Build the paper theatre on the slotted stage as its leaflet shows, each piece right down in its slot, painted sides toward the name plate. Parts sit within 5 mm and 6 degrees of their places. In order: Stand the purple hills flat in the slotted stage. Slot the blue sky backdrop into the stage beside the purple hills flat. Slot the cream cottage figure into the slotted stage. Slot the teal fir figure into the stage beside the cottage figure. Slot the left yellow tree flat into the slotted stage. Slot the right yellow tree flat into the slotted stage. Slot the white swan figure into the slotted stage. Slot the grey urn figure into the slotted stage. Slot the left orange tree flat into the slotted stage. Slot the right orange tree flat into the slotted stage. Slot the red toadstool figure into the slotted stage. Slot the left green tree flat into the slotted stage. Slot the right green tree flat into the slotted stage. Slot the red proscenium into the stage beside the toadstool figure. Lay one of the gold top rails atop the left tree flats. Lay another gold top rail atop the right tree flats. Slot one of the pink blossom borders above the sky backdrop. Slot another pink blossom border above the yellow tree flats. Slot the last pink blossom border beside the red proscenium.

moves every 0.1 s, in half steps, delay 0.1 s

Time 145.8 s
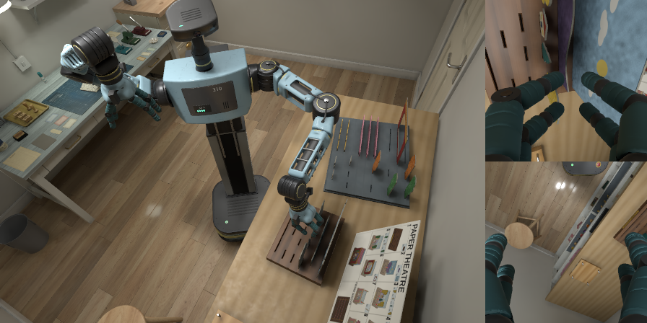C553 R401635399500600500600500508112t519434631i519566631m481566631r481434631e352617445 L525742355525595480583468455016t519522631i519490631m481490631r481523631e548676432

L575498630490494509500
L577506630490492509500
L577512630490492509500
L577516629488492508500
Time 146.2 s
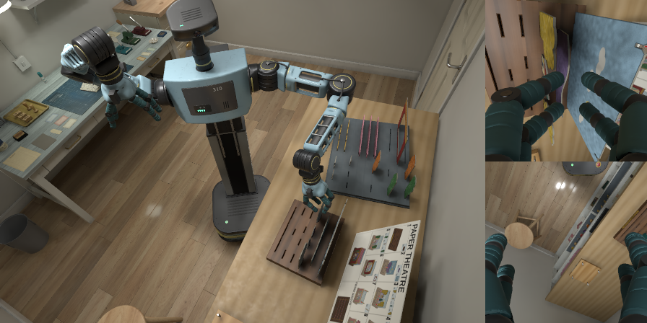C553 R401635399500600500600500508112t519434631i519566631m481566631r481434631e352617445 L538741375522594474586469460016t519522631i519490631m481490631r481523631e563675455

L578520627488492508500
L578524627488492508500
L579528625488492508500
L577530624487492510500e477486657
